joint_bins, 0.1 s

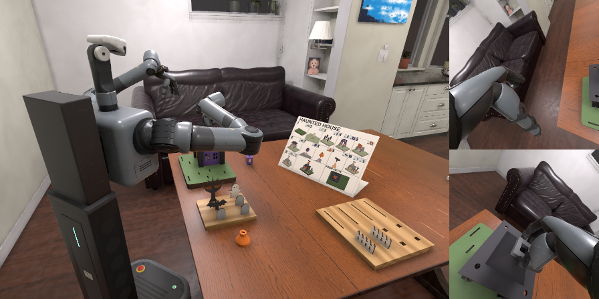R joints 55 64 -47 121 72 -63 21, 563 -85 205, 3 2 -100, 69 72 4, 38, tips 16 20 123, 26 74 125, 6 74 125, -13 42 57. L joints 69 63 -35 116 67 -98 58, 583 167 371, 0 0 -100, -100 0 0, 96, tips 17 13 122, 29 -106 123, 6 -107 125, -18 -107 121. Torso joints 587. Base. Camera -508 -747 673, 81 42 -42, 46 -89 1

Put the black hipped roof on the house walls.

128 128 128 128 128 128 128 62 128 128 128 128 128 128 128 128 128 128 128 128 128 128 128 128 128 128 128 255 128 128 128 128 128 128 128 128 128 128 128 128 128 128 128 128
